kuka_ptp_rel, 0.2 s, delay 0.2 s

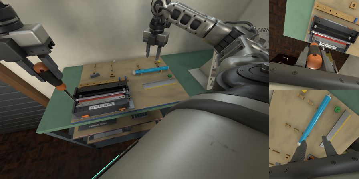R joints 68 74 -54 102 -93 106 -84, 402 -403 148, 0 0 -100, -94 -34 0, 45. L joints 106 19 -83 93 -74 100 -124, 412 31 237, -1 -1 -100, -35 -94 1, 33. Torso joints 392. Base. Head -38 51. Camera 100 -46 419, 50 -38 -78, -61 -79 0

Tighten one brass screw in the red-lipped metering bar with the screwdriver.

L: PTP_REL {A1 1.36, A2 0.15, A3 -1.61, A4 0.18, A5 0.92, A6 -1.28, A7 23.23}
L: GRIP(0.3)
